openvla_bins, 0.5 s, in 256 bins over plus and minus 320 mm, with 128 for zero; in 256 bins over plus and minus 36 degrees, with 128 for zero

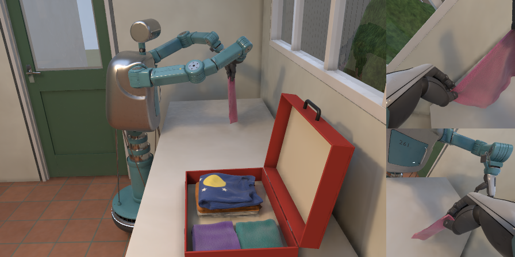R 215 -274 1764, 5 92 38, -34 -35 87, 0, tips 17 42 123, 21 56 125, 4 56 124. L 224 -360 1977, 4 92 38, -100 2 5, 0, tips 16 -42 123, 22 -54 125, 5 -53 124. Base. Camera 749, -5 -92 -38

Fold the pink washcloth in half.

123 132 130 126 103 118 0 128 128 128 128 128 128 128 128 128 132 132 129 128 147 136 0 128 128 128 128 128 128 128 128 128 128 128 128
